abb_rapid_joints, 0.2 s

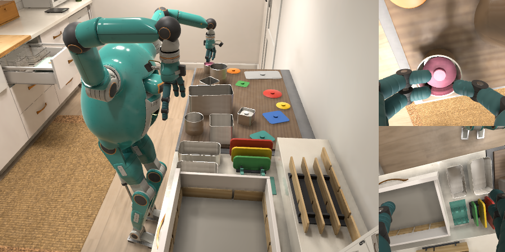R joints 2 146 9 81 -34 93 93, 385 -419 1239, 0 0 -100, 0 100 0, 126, tips 0 -75 146, 12 74 147, -12 74 147. L joints 114 125 -121 93 -78 76 -111, 257 650 953, 0 0 -100, -11 -99 0, 26, tips 0 22 129, 12 -21 131, -12 -21 131. Torso joints 472. Base. Camera 695 -1242 1731, -25 80 -55, 96 28 -3
T_ROB_R: MoveAbsJ [2.1,146.3,8.8,80.9,-34.5,93.4,92.8], vmax, fine, tool0;
T_ROB_R: g_MoveTo 126.1;
T_ROB_R: Set_thumb [0.0,-74.9,145.6];
T_ROB_R: Set_index [11.5,73.6,146.7];
T_ROB_R: Set_middle [-11.5,73.6,146.7];
T_ROB_L: MoveAbsJ [114.0,125.5,-120.7,92.9,-78.1,76.3,-111.1], vmax, fine, tool0;
T_ROB_L: g_MoveTo 25.8;
T_ROB_L: Set_thumb [0.0,22.1,129.1];
T_ROB_L: Set_index [11.5,-20.6,130.6];
T_ROB_L: Set_middle [-11.5,-20.9,130.8];
Set_torso [472.2];
Set_base [0.0,0.0,0.0];

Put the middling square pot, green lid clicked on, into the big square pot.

T_ROB_R: MoveAbsJ [2.0,146.3,8.8,80.8,-34.5,93.4,92.7], vmax, fine, tool0;
T_ROB_L: MoveAbsJ [114.4,122.6,-118.3,92.3,-76.7,78.4,-109.1], vmax, fine, tool0;
T_ROB_L: g_MoveTo 26.1;
T_ROB_L: Set_thumb [0.0,22.4,129.2];
T_ROB_L: Set_index [11.5,-20.5,130.7];
T_ROB_L: Set_middle [-11.5,-21.0,130.1];
Set_base [0.1,0.0,0.0];
